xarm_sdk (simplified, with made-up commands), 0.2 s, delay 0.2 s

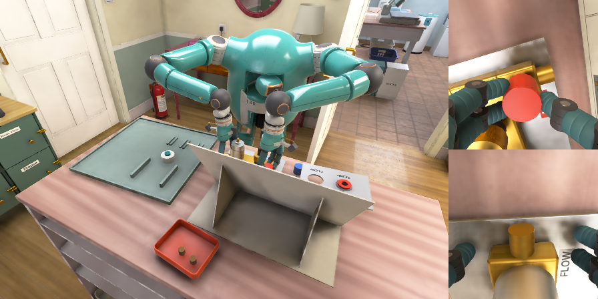R 449 -76 874, 1 16 -99, -98 18 2, 87, tips 0 -52 145, 12 52 146, -12 51 147. L 531 76 919, 1 0 -100, 87 -50 1, 23, tips 0 21 145, 12 -20 146, -12 -19 146. Base. Camera 1174 78 1460, -78 -19 -60, -24 97 1
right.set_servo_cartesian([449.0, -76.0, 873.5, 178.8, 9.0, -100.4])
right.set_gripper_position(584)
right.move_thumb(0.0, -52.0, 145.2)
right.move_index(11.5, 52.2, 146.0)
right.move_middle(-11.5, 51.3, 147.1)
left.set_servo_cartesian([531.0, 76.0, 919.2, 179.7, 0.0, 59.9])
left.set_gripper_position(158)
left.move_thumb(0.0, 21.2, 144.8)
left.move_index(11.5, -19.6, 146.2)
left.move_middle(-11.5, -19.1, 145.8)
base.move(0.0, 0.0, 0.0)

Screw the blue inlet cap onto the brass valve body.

right.set_servo_cartesian([447.9, -76.2, 863.6, 179.0, 9.1, -100.4])
right.set_gripper_position(579)
right.move_thumb(0.0, -52.5, 145.5)
right.move_index(11.5, 48.1, 148.7)
right.move_middle(-11.5, 51.6, 147.1)
left.set_servo_cartesian([531.2, 74.7, 920.2, 179.7, 0.0, 41.9])
left.set_gripper_position(57)
left.move_thumb(0.0, 6.1, 139.9)
left.move_index(11.5, -6.1, 141.3)
left.move_middle(-11.5, -6.7, 141.8)
base.move(-0.1, 0.0, 0.0)
